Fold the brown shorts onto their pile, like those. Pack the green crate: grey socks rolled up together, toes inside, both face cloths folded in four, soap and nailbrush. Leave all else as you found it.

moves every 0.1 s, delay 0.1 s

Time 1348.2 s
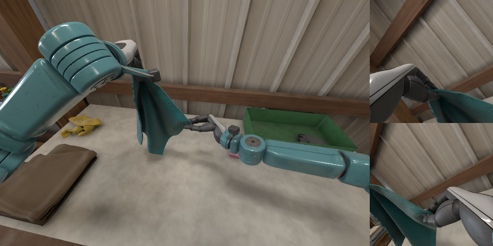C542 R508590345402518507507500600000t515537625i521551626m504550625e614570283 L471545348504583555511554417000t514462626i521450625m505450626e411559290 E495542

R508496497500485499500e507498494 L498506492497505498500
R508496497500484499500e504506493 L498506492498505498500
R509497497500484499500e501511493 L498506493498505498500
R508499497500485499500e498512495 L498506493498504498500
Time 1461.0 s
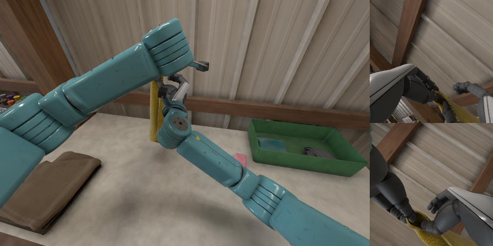C538 R487546368437479575577500564030t515525624i521569625m504570625e553591288 L482535365474577559523564427000t514462625i523449626m504448626e435544301 E498538

hold
hold
hold
hold
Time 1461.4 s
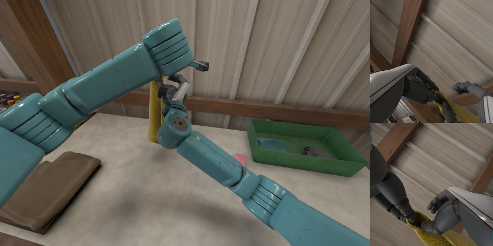C538 R487546368437479575577500564030t515525624i521569625m504570625e553591288 L482535365474577559523564427000t514462625i523449626m504448626e435544301 E498538

hold
hold
hold
hold
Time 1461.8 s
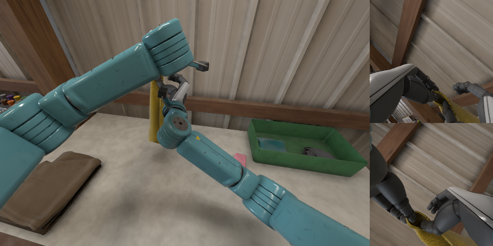C538 R487546368437479575577500564030t515525624i521569625m504570625e553591288 L482535365474577559523564427000t514462625i523449626m504448626e435544301 E498538

hold
hold
hold
hold
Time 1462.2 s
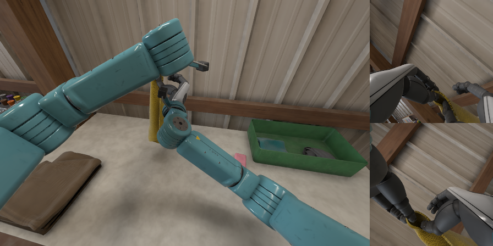C538 R487546368437479575577500564030t515525624i521569625m504570625e553591288 L482535365474577559523564427000t514462625i523449626m504448626e435544301 E498538

hold
hold
hold
hold
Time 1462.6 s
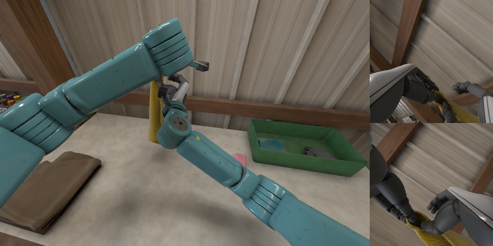C538 R487546368437479575577500564030t515525624i521569625m504570625e553591288 L482535365474577559523564427000t514462625i523449626m504448626e435544301 E498538

hold
hold
hold
hold
